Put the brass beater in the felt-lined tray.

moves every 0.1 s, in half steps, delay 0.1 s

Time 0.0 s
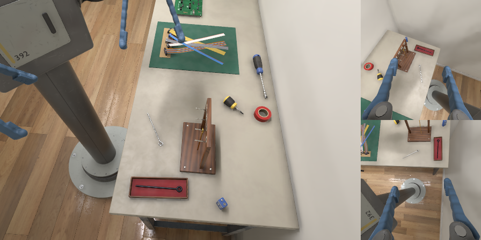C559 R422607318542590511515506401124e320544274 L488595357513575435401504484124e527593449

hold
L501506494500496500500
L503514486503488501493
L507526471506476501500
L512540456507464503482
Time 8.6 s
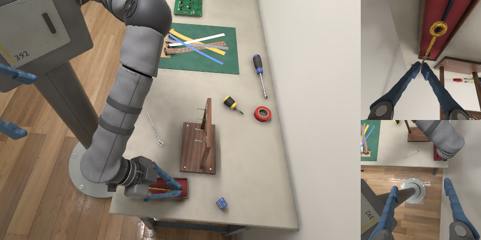C559 R422607318542590511515506401124e320544274 L506672289569573496506500600002e487575354

hold
L500504500499500496500
L500508500501500490500
L499516498499500484500e480526480
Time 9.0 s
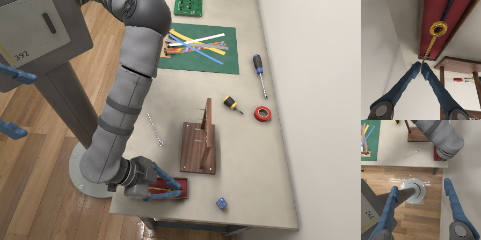C559 R422607318542590511515506401124e320544274 L506672289570571495506500600002e486575353

L499522498499500477500e477540477
L499524498499500477500
L499522498499500477500
L499516498498500482500
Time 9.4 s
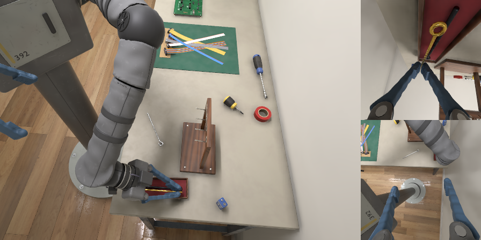C559 R422607318542590511515506401124e320544274 L506676289578562495506500600002e482581349

L499512498498500487500e484526487
hold
L500504500499500496500
hold
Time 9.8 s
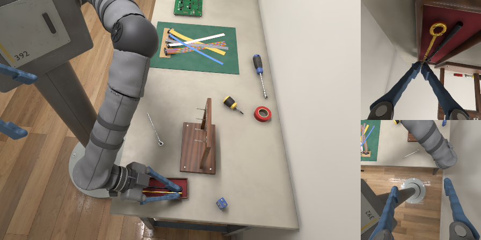C559 R422607318542590511515506401124e320544274 L506677289582558495506500600002e480584348

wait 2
L500502500500500500510
L500502500500500500509
hold
L500500500
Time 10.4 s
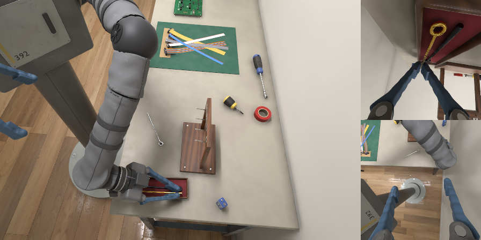C559 R422607318542590511515506401124e320544274 L506678289582557495506500600002e480584348

hold
hold
L500492500501500502500
L498480501502500506500
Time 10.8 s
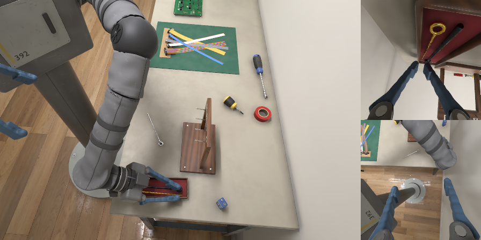C559 R422607318542590511515506401124e320544274 L506678289582557495506500600015e480584348

L493456500501500512536
L486428500502500521500
L477406501502500528540
L469392501501500531540
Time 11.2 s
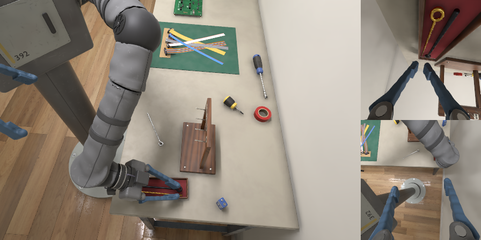C559 R422607318542590511515506401124e320544274 L505670289578563495506500600015e484575352

L468400502502500528540
L472420502501498523521
L481448500
L490472499501498509500
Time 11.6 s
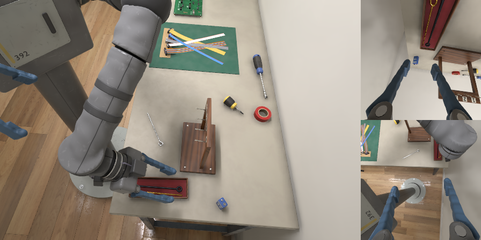C559 R422607318542590511515506401124e319544274 L500655289568574495506500600059e488565357

L496488501
hold
hold
hold
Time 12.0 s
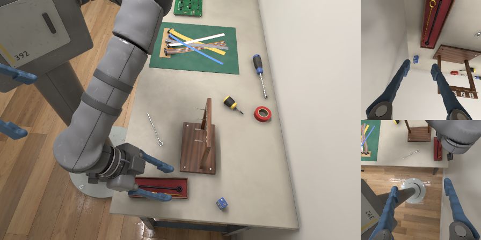C559 R422607318542590511515506401124e320544274 L499653289566575496506500600059e488564358

hold
hold
hold
hold
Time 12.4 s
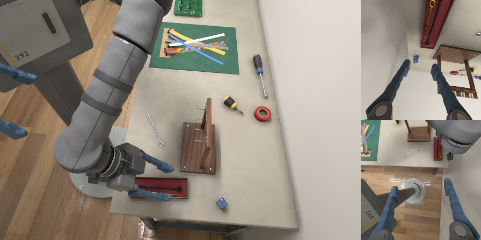C559 R422607318542590511515506401124e320544274 L499653289566575496506500600059e488564358

hold
hold
hold
hold
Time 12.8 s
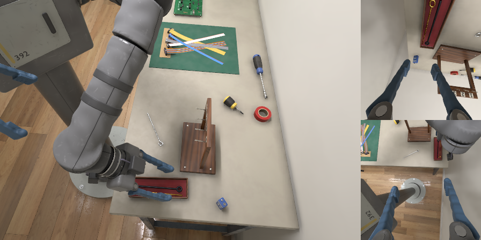C559 R422607318542590511515506401124e320544274 L499653289566575496506500600059e488564358

done
